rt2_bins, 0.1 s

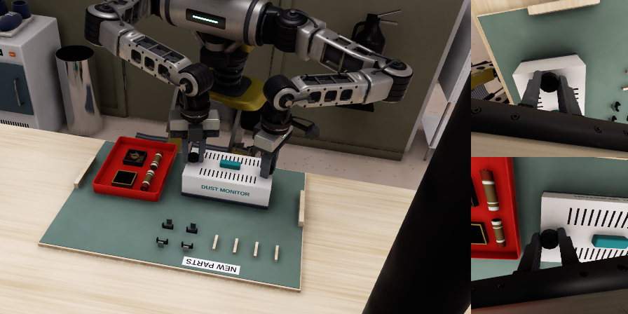R 406 126 935, 0 0 -100, -53 85 0, 26. L 359 302 934, 0 0 -100, 99 -11 0, 25. Camera 1172 513 1614, -74 -27 -62, -40 91 8

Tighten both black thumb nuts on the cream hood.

0 128 128 128 128 128 128 222 128 128 128 128 128 128 223
